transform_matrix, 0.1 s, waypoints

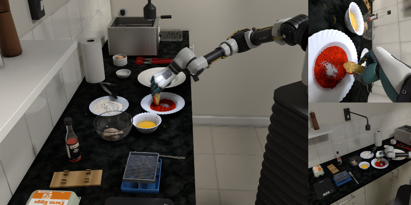R 455 -540 78, 22 -50 -84, 91 41 0, 12, tips 15 28 124, 15 67 125, 7 44 68, -10 42 60, -21 40 55. Base. Camera 1047 695 818, -37 -78 -50, -90 44 -3
matrix: -0.338 0.914 0.223 0.455 0.764 0.405 -0.501 -0.540 -0.549 0.001 -0.836 0.078; gripper: 0.012; thumb: 0.015 0.028 0.124; index: 0.015 0.067 0.125; middle: 0.007 0.044 0.068; ring: -0.010 0.042 0.060; little: -0.021 0.040 0.055
base: 0.000 0.000 0.000

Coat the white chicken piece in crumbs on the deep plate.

matrix: -0.283 0.914 0.290 0.462 0.645 0.406 -0.648 -0.541 -0.710 0.003 -0.704 0.081; gripper: 0.001; thumb: 0.015 0.032 0.123; index: 0.015 0.063 0.124; middle: 0.006 0.044 0.067; ring: -0.010 0.041 0.059
